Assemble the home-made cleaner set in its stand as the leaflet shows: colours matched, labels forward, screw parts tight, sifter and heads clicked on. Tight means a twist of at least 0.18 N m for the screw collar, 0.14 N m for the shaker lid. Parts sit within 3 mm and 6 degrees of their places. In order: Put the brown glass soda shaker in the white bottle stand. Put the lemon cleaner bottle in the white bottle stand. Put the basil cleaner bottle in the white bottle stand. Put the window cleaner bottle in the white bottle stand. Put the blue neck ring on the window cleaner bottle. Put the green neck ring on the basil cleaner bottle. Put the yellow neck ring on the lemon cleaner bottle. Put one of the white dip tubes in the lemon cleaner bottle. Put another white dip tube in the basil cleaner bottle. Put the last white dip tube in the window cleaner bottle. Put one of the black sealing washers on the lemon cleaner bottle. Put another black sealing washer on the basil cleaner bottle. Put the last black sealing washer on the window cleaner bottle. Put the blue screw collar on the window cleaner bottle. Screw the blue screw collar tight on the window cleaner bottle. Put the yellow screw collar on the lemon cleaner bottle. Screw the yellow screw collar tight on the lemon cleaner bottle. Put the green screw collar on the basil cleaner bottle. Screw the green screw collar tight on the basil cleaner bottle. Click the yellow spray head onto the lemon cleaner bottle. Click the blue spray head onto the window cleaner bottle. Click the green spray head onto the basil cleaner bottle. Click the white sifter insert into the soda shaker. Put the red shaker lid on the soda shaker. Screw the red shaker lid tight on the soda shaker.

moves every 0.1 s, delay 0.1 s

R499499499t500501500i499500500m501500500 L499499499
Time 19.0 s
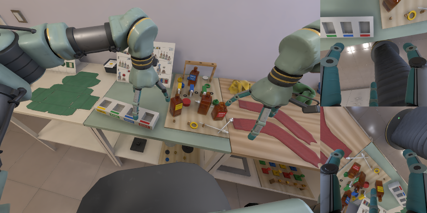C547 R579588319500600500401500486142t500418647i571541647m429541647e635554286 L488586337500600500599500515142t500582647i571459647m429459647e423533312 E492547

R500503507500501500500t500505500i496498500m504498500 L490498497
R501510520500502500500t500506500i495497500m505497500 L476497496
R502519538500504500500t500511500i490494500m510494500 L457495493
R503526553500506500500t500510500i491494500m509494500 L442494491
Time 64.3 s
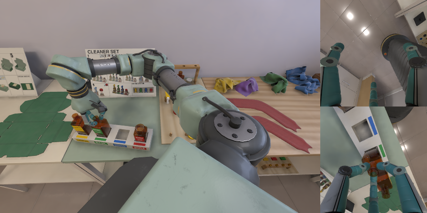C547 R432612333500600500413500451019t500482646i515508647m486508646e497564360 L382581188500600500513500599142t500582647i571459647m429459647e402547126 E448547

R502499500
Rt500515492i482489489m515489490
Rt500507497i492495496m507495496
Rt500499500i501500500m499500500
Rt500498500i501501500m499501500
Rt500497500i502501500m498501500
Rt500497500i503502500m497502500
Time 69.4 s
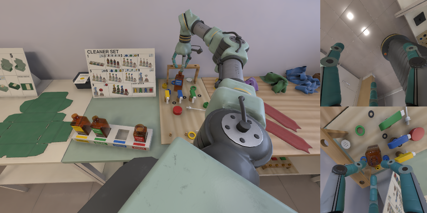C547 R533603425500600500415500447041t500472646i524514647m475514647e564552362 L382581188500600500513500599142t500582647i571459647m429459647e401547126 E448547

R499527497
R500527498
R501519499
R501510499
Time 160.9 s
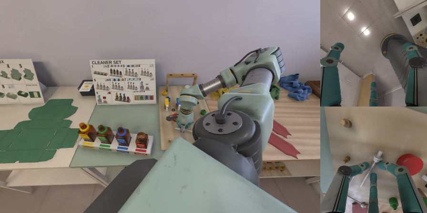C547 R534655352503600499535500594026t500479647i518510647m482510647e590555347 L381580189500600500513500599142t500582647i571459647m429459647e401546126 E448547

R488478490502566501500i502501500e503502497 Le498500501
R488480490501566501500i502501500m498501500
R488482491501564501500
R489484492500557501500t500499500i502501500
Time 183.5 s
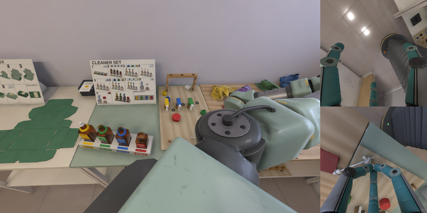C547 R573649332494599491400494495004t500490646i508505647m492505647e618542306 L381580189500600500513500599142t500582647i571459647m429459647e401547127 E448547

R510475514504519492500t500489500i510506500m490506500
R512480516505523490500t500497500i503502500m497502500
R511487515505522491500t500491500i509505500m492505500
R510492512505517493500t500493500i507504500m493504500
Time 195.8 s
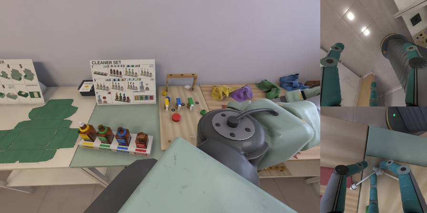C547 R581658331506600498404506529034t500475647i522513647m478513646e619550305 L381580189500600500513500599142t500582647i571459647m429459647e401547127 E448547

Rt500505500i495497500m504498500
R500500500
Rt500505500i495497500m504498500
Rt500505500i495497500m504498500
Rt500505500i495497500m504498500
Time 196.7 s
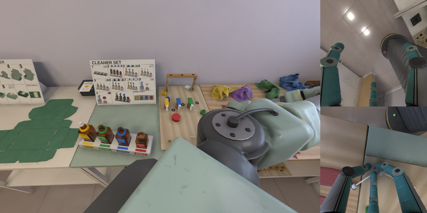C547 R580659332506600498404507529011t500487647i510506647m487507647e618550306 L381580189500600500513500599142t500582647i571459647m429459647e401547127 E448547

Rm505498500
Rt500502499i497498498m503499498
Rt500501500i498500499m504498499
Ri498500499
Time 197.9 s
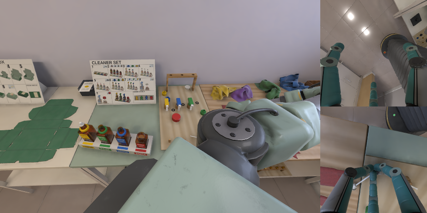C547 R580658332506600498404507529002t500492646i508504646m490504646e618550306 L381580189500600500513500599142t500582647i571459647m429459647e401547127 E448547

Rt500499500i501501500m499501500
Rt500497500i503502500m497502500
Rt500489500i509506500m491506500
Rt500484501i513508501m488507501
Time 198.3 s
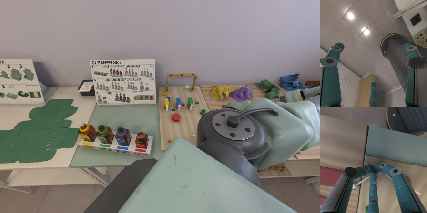C547 R580658332506600498404507529009t500489646i511506646m488506646e618550306 L381580189500600500513500599142t500582647i571459647m429459647e401547127 E448547

Rm491506501
hold
Ri502502500
Rt500499500
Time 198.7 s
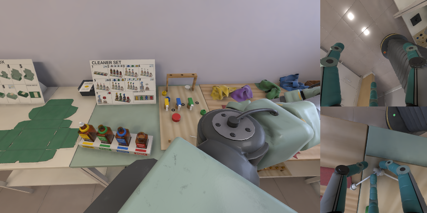C547 R580658332506600498404507529033t500475647i521512647m479512647e618550306 L381580189500600500513500599142t500582647i571459647m429459647e401547127 E448547

R501496500
R500485502
R499474504
R497465510
R496464514
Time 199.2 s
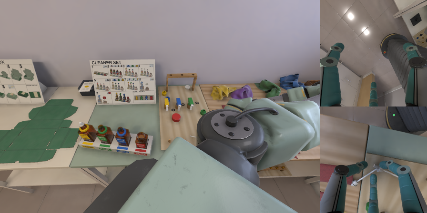C547 R580652333506600498404506529034t500475647i521512647m479512647e618546304 L381580189500600500513500599142t500582647i571459647m429459647e401547127 E448547

R496467516
R496472515
R497479511
R498485508
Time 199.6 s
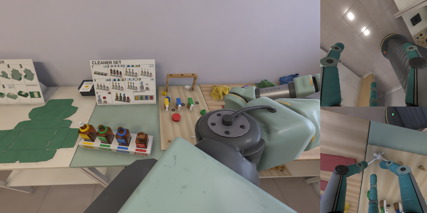C547 R579643338506600498404507529034t500475647i521512647m479512647e618540305 L381580189500600500513500599142t500582647i571459647m429459647e401547127 E448547

hold
hold
hold
R501499500
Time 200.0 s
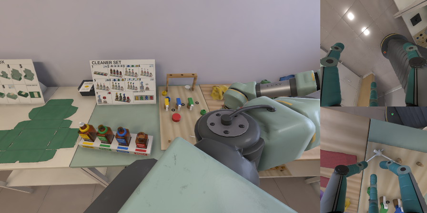C547 R578641339506600498404507529034t500475647i521512647m479512647e617539305 L381580189500600500513500599142t500582647i571459647m429459647e401547127 E448547

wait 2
R502511492
R503523485e504514497
R504533480501501500500e504522497
R505537480e503525499
R504535485e502523502
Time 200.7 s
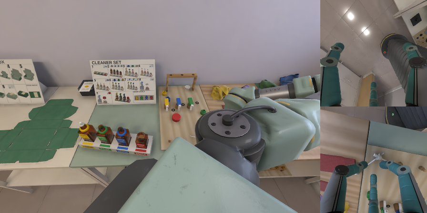C547 R579648335506600498405506529034t500475647i521512647m479512647e618545304 L381580189500600500513500599142t500582647i571459647m429459647e401547127 E448547

R504532490500500500500e500521506
R502521495e500515504
Re500509502
hold
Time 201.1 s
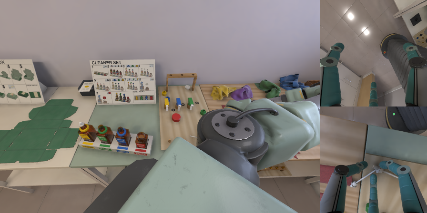C547 R580658332506600499405506530034t500475647i521512647m479512647e618550306 L381580189500600500513500599142t500582647i571459647m429459647e401547127 E448547

R501500499
hold
Rt500504500i496497500m504498500
Rt500505500i495497500
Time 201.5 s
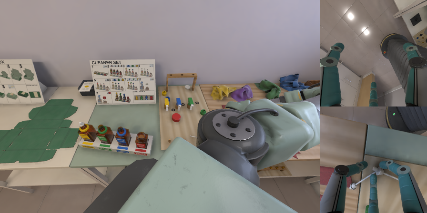C547 R580658332506600499405506530032t500476647i521512647m479512647e618550306 L381580189500600500513500599142t500582647i571459647m429459647e401547127 E448547

Rt500505500m504498500
Rt500505500i495497500m505498500
Rt500505500i495497500m504498500
Rt500505500i495497500m505497500
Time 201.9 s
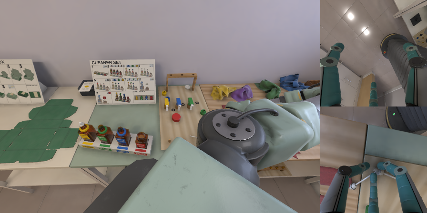C547 R580658332506600499405506530019t500483647i515508647m484509647e618550305 L381580189500600500513500599142t500582647i571459647m429459647e401547127 E448547

Rt500505500i495497500m505497500
Rt500505500i495497500m505497500
Rt500505500m505497500
Rt500503498i495497497m504497497
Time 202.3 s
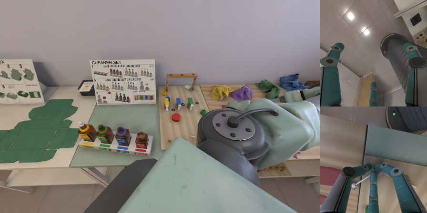C547 R580658332506600499405506530008t500489647i510505648m489506647e618550306 L381580189500600500513500599142t500582647i571459647m429459647e401547127 E448547

Rt500504497i492496495m507496495
Rt500501500i498500499m503499499
Ri499501501
Rt500499502
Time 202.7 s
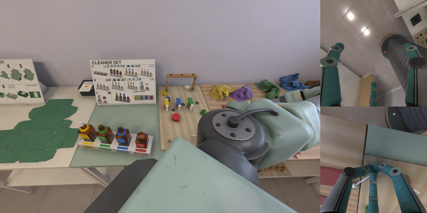C547 R580658332506600499405506530003t500491646i509504646m491504646e618550306 L381580189500600500513500599142t500582647i571459647m429459647e401547127 E448547

Ri499501500m502501501
hold
hold
hold
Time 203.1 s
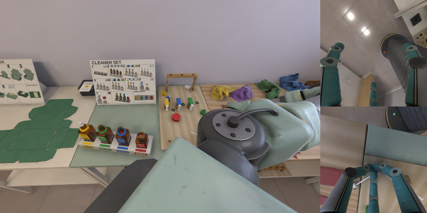C547 R580658332506600499405506530004t500490647i509505647m492505647e618550305 L381580189500600500513500599142t500582647i571459647m429459647e401547127 E448547

Rt500496500i503503500m497502500
Rt500487500i511507499m488507499
Rt500485500i514509499m485509499
Ri511505500m489506500
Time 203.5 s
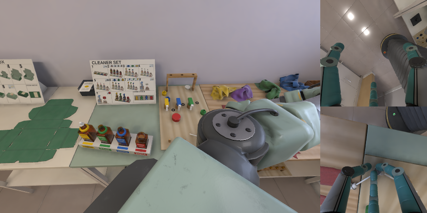C547 R580658332506600499405506530024t500480647i516510646m484510646e618550305 L381580189500600500513500599142t500582647i571459647m429459647e401547127 E448547

Ri505502500
Rt500499500i501500501
R500496500
R499486502
R498474505
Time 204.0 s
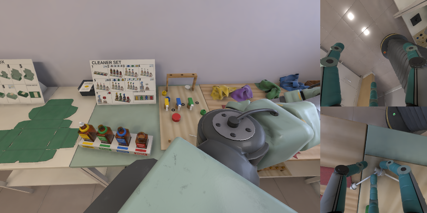C547 R580658332506600499405506530034t500475647i522513647m479513647e618550305 L381580189500600500513500599142t500582647i571459647m429459647e401547127 E448547

R497466510
R496463514
R496467516
R497472515
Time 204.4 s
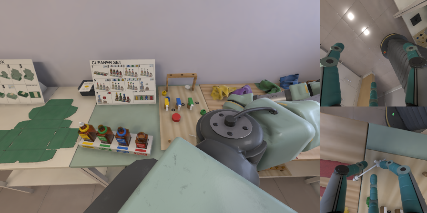C547 R579648335506600499405506530034t500475647i521512647m478513647e618543305 L381580189500600500513500599142t500582647i571459647m429459647e401547127 E448547

R498479512
R499485508
hold
hold
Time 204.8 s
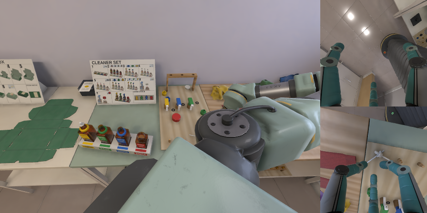C547 R578641339506600499405506530034t500475647i521512647m478513647e618540305 L381580189500600500513500599142t500582647i571459647m429459647e401547127 E448547

R501498500
hold
hold
R501511492500501500500
R502523485500503500500
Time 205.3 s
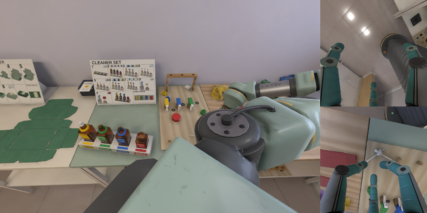C547 R578641339506600499405506530034t500475647i521512647m478513647e618540305 L381580189500600500513500599142t500582647i571459647m429459647e401547127 E448547

R502534479500504500500
R503537480500504500500
R503536485
R503532491
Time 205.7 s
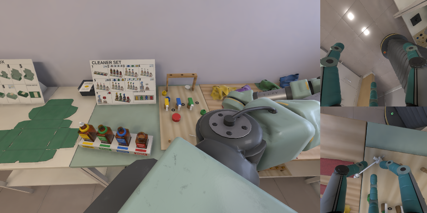C547 R578651334506600498406507533034t500475647i521512647m478513647e618547306 L381580189500600500513500599142t500582647i571459647m429459647e401547127 E448547

R502521496
R501511498
hold
hold
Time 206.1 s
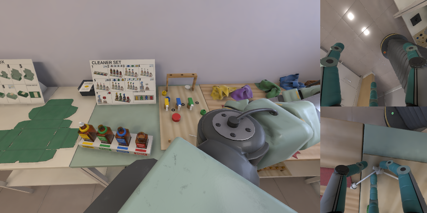C547 R579658332507600498406507534034t500475647i521512647m478513647e618551307 L381580189500600500513500599142t500582647i571459647m429459647e401547127 E448547

hold
Rt500505500i496497500m504497500
Rt500506500i495497500m505497500
Rt500506500i495497500m505497500
Rt500506500i495497500m505497500
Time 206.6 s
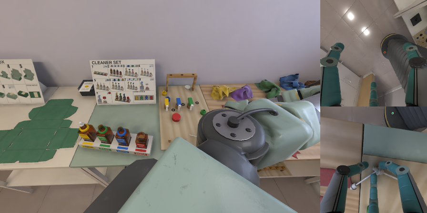C547 R579658332507600498406507534026t500480647i518510647m482511647e618551307 L381580189500600500513500599142t500582647i571459647m429459647e401547127 E448547

Rt500506500i495497500m505497500
Rt500506500i495497500m505497500
Rt500506499i494497499m505497499
Ri495497499m505497499
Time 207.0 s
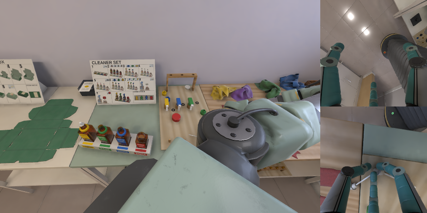C547 R579658332507600498406507534013t500487647i513507647m487508647e618551307 L381580189500600500513500599142t500582647i571459647m429459647e401547127 E448547

Rt500504498i495497497m505497497
Rt500505498i493496496m507496496
hold
hold
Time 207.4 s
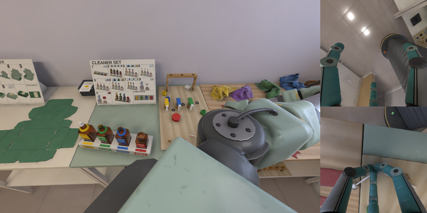C547 R579658332507600498406507534002t500492645i509504645m491504645e618551307 L381580189500600500513500599142t500582647i571459647m429459647e401547127 E448547

Rt500503499i493498497m506497497
Ri493497497m507497497
hold
hold
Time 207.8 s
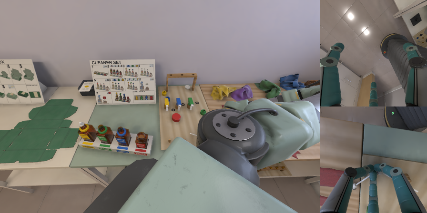C547 R579658332507600498406507534002t500493645i509504646m491504645e618551307 L381580189500600500513500599142t500582647i571459647m429459647e401547127 E448547

hold
Rt500503498
Rt500500499i496499497m504499497
Rt500492501i504504500m496504500
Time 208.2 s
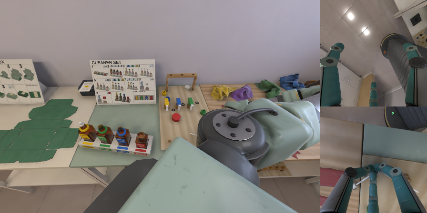C547 R579658332507600498406507534002t500493645i509503646m491504645e618551307 L381580189500600500513500599142t500582647i571459647m429459647e401547127 E448547

Rt500484502i511508501m489508501
Rt500484502i513509502m487509502
Ri510506501m490506501
Rt500496500
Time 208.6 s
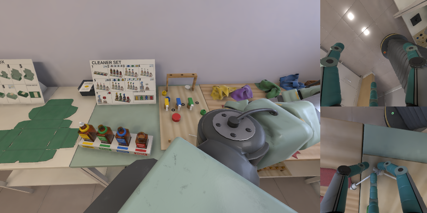C547 R579658332507600498406507534031t500476647i520511647m480512646e618551307 L381580189500600500513500599142t500582647i571459647m429459647e401547127 E448547

hold
hold
R500490501
R499479503
R498468508
